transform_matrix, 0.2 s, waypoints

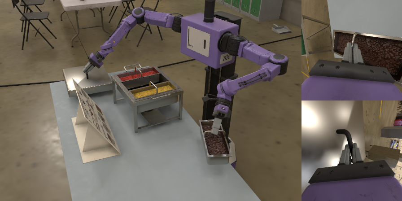R 689 -479 136, 73 -23 -65, 62 -19 76, 11. L 549 568 191, 60 29 -74, -46 -64 -62, 8. Base. Camera 1472 1359 1092, -50 -69 -52, -81 59 -2
right matrix: 0.299 0.620 0.726 0.689 0.954 -0.191 -0.230 -0.479 -0.004 0.761 -0.649 0.136; gripper: 0.011
left matrix: 0.653 -0.459 0.603 0.549 -0.714 -0.639 0.287 0.568 0.253 -0.617 -0.745 0.191; gripper: 0.008
base: 0.000 0.000 0.000

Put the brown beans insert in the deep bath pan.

right matrix: 0.299 0.617 0.728 0.685 0.954 -0.192 -0.229 -0.480 -0.001 0.763 -0.646 0.138; gripper: 0.000
left matrix: 0.522 -0.548 0.654 0.536 -0.813 -0.552 0.186 0.497 0.259 -0.629 -0.733 0.239; gripper: 0.000
